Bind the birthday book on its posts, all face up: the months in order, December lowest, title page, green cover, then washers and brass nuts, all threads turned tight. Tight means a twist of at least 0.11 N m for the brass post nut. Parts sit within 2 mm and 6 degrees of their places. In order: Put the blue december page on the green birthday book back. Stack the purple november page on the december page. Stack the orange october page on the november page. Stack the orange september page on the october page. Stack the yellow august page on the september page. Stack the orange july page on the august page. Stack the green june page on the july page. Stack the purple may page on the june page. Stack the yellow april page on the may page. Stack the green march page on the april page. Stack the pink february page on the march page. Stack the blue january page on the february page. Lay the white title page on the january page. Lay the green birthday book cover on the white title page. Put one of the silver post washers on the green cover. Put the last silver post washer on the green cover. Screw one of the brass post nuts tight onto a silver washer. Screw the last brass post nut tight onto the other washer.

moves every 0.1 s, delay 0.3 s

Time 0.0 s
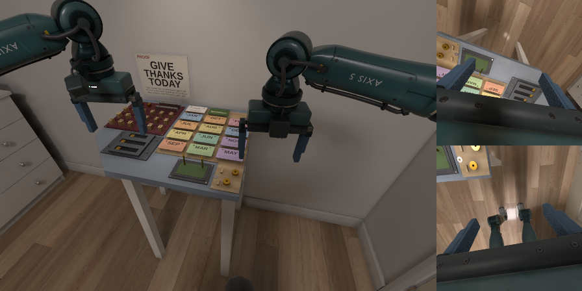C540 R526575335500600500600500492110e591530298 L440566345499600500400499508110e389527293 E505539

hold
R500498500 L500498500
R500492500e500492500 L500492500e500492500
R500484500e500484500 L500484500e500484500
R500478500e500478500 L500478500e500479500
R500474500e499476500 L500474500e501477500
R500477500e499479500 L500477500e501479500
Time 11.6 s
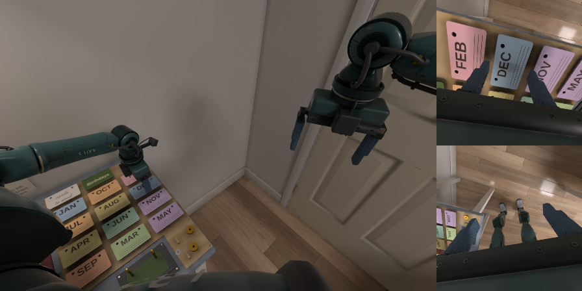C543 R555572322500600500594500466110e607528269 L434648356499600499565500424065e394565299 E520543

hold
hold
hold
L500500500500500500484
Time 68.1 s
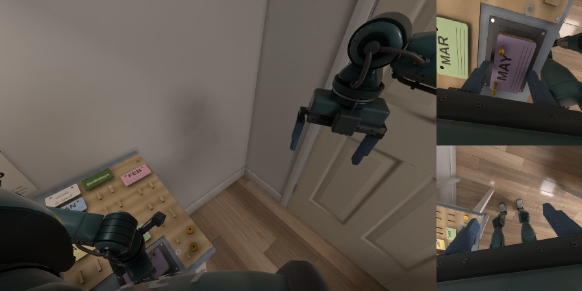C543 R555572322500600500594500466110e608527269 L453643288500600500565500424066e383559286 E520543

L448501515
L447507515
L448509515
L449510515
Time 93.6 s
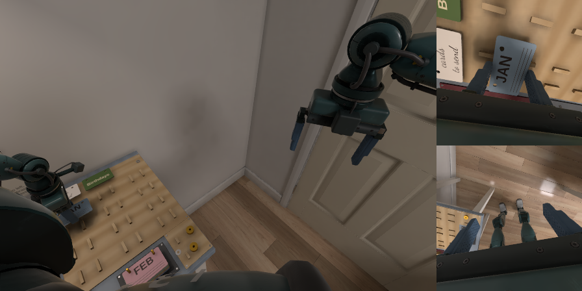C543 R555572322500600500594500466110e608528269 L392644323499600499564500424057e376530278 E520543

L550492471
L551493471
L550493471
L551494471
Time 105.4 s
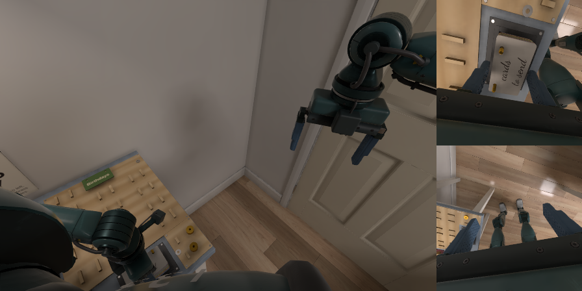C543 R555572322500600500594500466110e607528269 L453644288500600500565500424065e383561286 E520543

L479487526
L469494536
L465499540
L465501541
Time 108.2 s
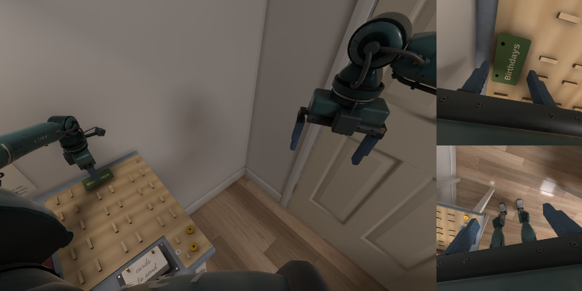C543 R555572322500600500594500466110e607528269 L386646366499600499565500424065e392562298 E520543

hold
hold
hold
L500500500500500500484
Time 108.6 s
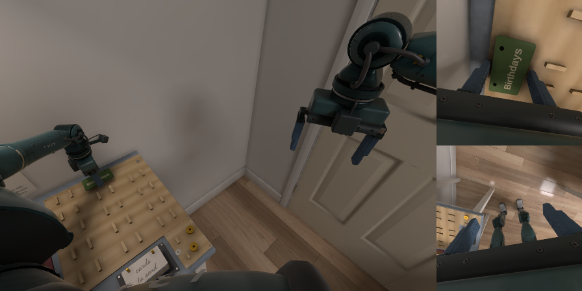C543 R555572322500600500594500466110e607527269 L386652366499600499565500424065e394565299 E520543

hold
hold
hold
L501495499
L503486497
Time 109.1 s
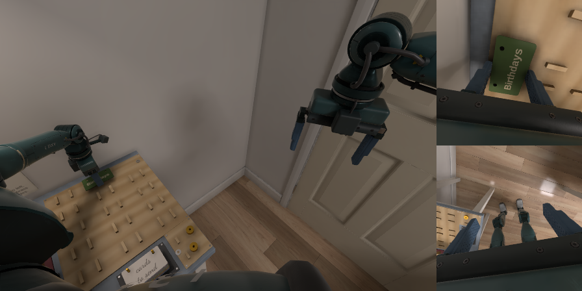C543 R555572322500600500594500466110e607528269 L386652366499600499565500424057e394565299 E520543

L509482489
L521484476
L530489465500500500490
L534492460
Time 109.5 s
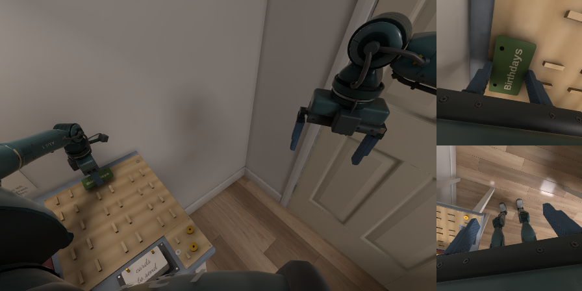C542 R554575326500600500594500465110e606530273 L386651369499600499564500424057e389564300 E520543

L535493459
L535494460
L535494460
L535494459
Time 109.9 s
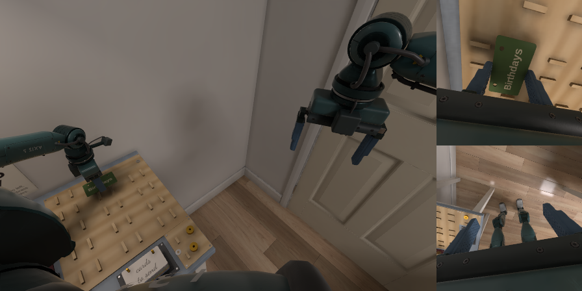C543 R555572322500600500594500466110e608528269 L400644350499600500564501424057e381550287 E520543

L535494459
L535494460
L535494460
L535494460
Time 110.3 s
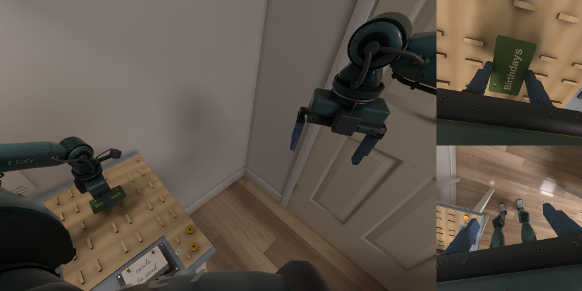C543 R555572322500600500594500466110e607528269 L414641333499600500565501424057e378543283 E520543

L535495460
L535495460
L535497459
L535499459
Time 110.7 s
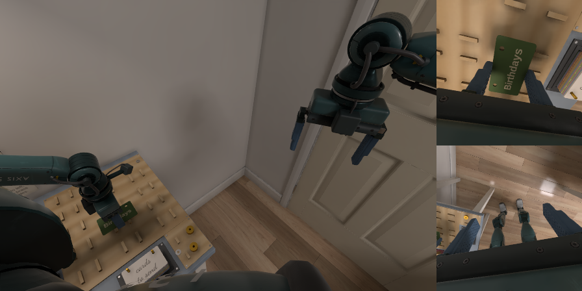C543 R555572322500600500594500466110e607528269 L429638316499600500565500424057e377541282 E520543

L533500462
L529502466e509526508
L523502473
L516502483
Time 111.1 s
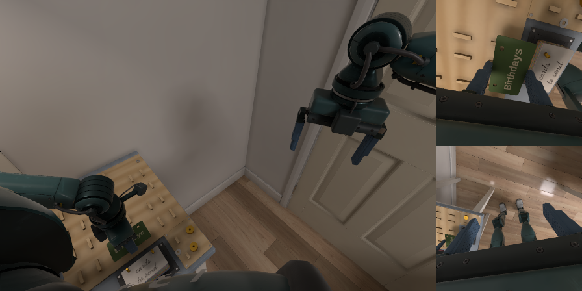C543 R555572322500600500594500466110e607528269 L444637299500600500565500424057e379550284 E520543

L509501489
hold
hold
hold
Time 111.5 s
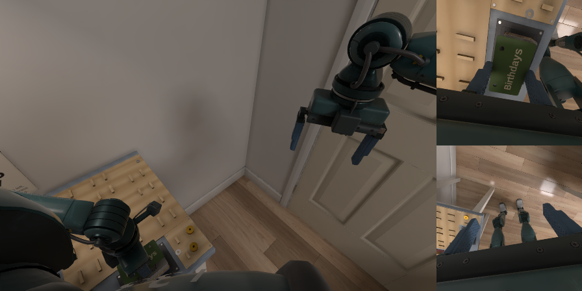C543 R555572322500600500594500466110e607528269 L453638289500600500565500424057e382558286 E520543

hold
L500505500
L499510500
L500512500
L500510500
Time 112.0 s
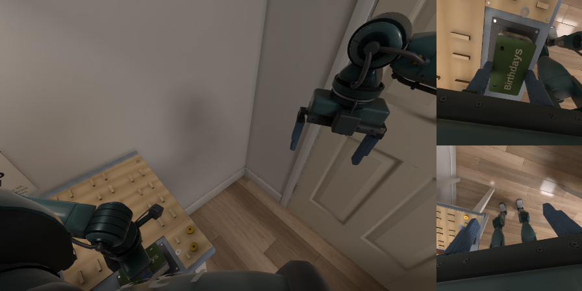C543 R555572322500600500594500466110e607528269 L453638288500600500565500424057e382558286 E520543

L500506500
hold
hold
hold
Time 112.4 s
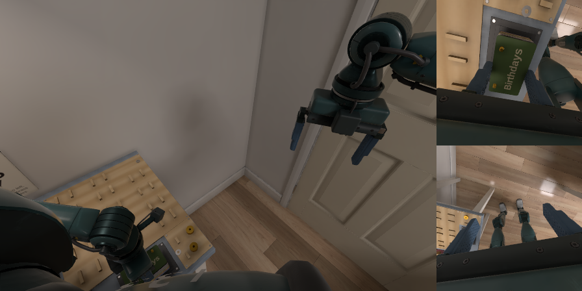C543 R555572322500600500594500466110e608528269 L453642288500600500565500424057e383560286 E520543

L500502500
L500504500
hold
hold
L500501500500500500510
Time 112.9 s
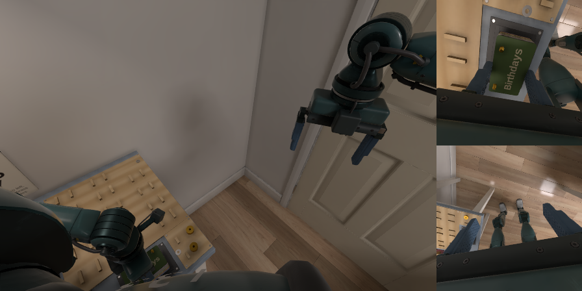C543 R555572322500600500594500466110e607528269 L453643288500600500565500424057e383561286 E520543

L500500500500500500509
hold
hold
L500498500
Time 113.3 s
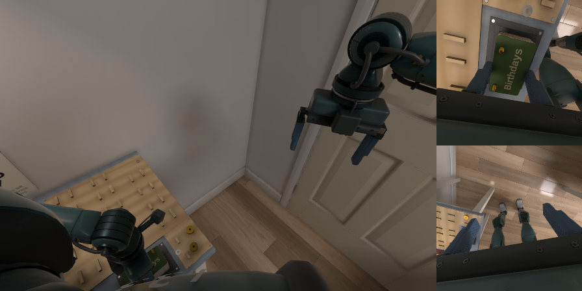C543 R555572322500600500594500466110e607528269 L453643288500600500565500424066e383561286 E520543

L501489501
L505480504
L520481514
L534489524
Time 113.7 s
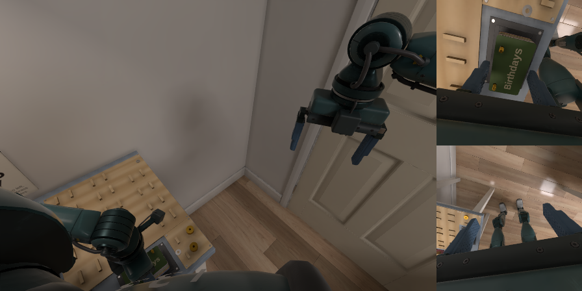C543 R555572322500600500594500466110e607528269 L453641288500600500565500424066e383560286 E520543

L537504526
L532516523
L523519516
L513514509
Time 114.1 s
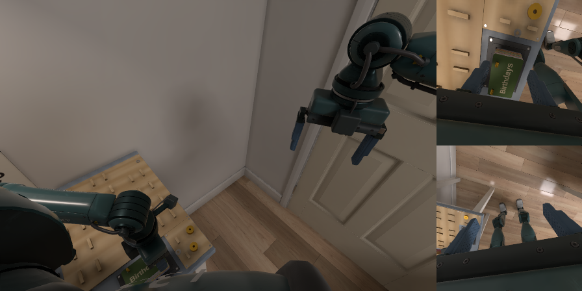C543 R555572322500600500594500466110e608528269 L465637296500600500565500424066e391569292 E520543

L505508503
hold
hold
L500500500
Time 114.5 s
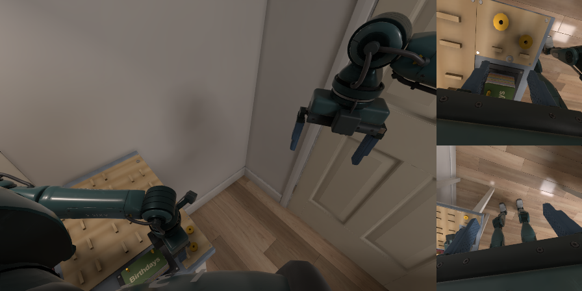C543 R555572322500600500594500466110e607527269 L471643301500600500565500424066e398576294 E520543

L500500500500500500460
L500503500500500500460
L500506500500500500465
L500508500
L499508500
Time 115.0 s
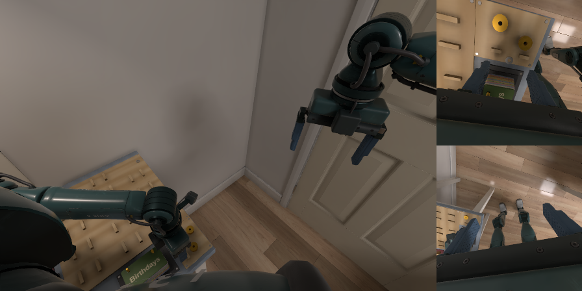C543 R555572322500600500594500466110e607528269 L471644301500600500565500424055e398576294 E520543

L500507500
L500507500
L500508501
L500508501
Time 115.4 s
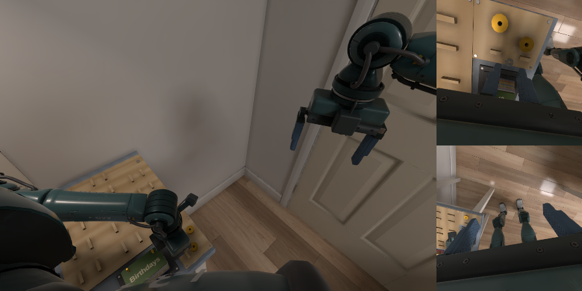C543 R555572322500600500594500466110e607528269 L471647301500600500565500424025e398577294 E520543

L500509500
L500509500
L500509500
L500509500
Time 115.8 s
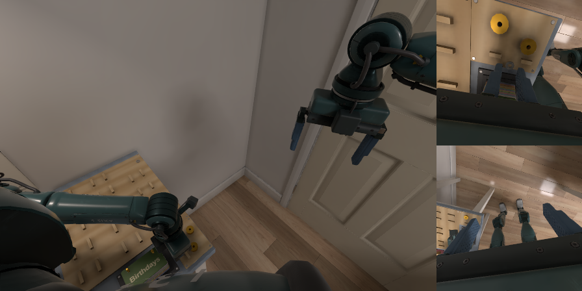C543 R555572322500600500594500466110e607528269 L471650301500600500565500424025e398579293 E520543

hold
hold
hold
hold
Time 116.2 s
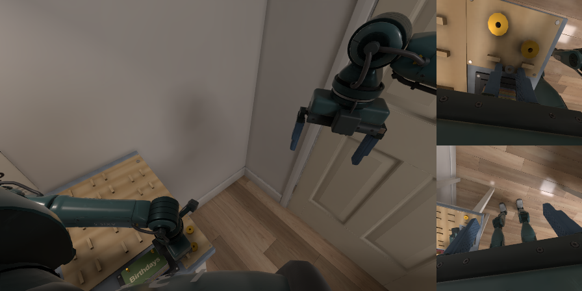C543 R555572322500600500594500466110e607528269 L471654301500600500565500424025e399580293 E520543

L500501500500500500486
hold
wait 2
L500501500500500500494
L500501500500500500494
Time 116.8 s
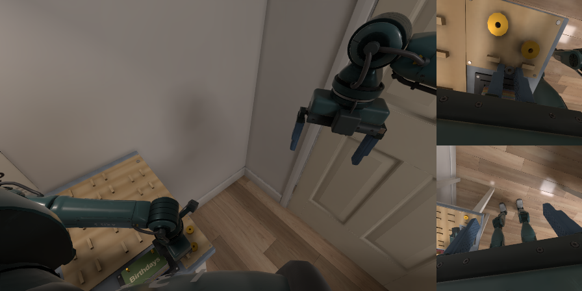C543 R555572322500600500594500466110e607528269 L471654301500600500565500424016e399580293 E520543

L500495500
L500484500
L498468500
L494453498
L484459495
L469481492
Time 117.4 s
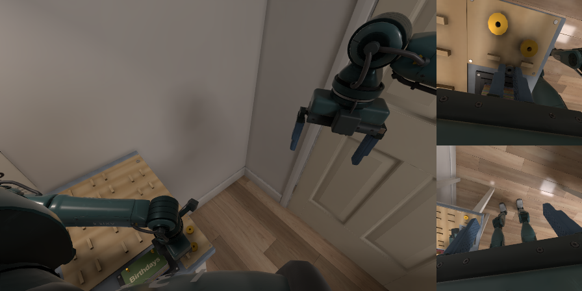C543 R555572322500600500594500466110e607528269 L471649301500600500565500424015e397577293 E520543

L464499491
L473504493
L485503496
L494502498
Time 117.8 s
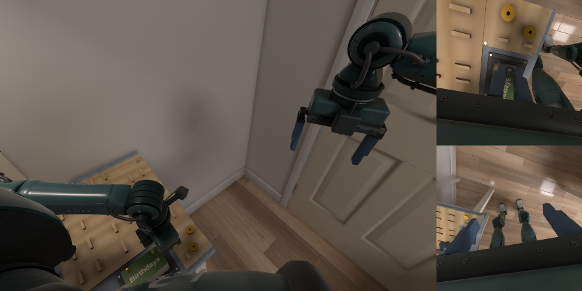C543 R555572322500600500594500466110e607528269 L462636298500600500565500424015e387565290 E520543

hold
hold
hold
L500505501
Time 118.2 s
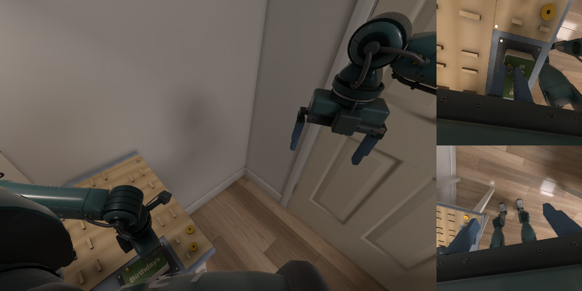C543 R555572322500600500594500466110e607528269 L456637297500600500565500424015e385561288 E520543

L500509501
L500512500
L500511500
L500507500
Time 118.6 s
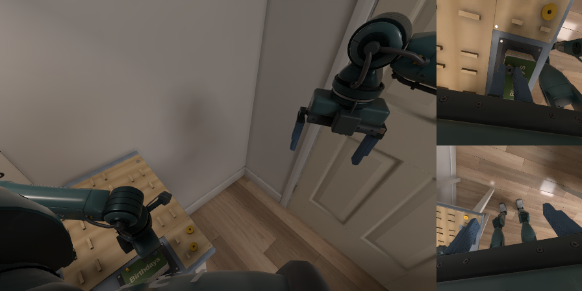C543 R555572322500600500594500466110e607528269 L456639297500600500565500424015e385562288 E520543

hold
hold
L500500500500500500510
hold
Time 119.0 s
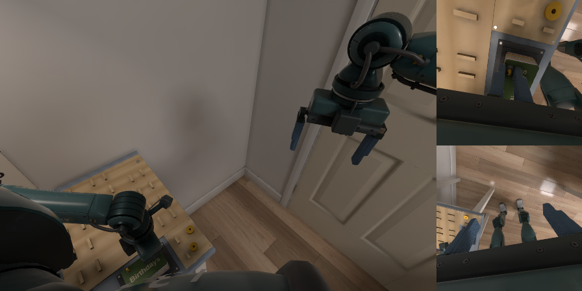C543 R555572322500600500594500466110e607528269 L456642297500600500565500424015e386564288 E520543

hold
hold
L500498500
L500490500
L499480503
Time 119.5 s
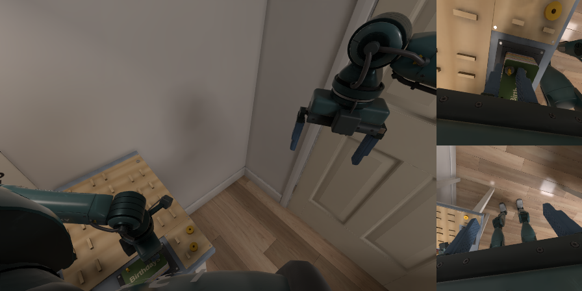C543 R555572322500600500594500466110e607528269 L456642297500600500565500424025e386564288 E520543

L493474516
L487474530
L482483542
L480493548
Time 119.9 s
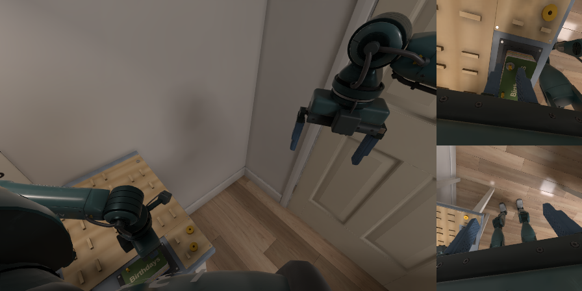C543 R555572322500600500594500466110e607528269 L455635300500600500565500424025e384559288 E520543

L478498550500499500500
L479499551
L479499550
L479499550
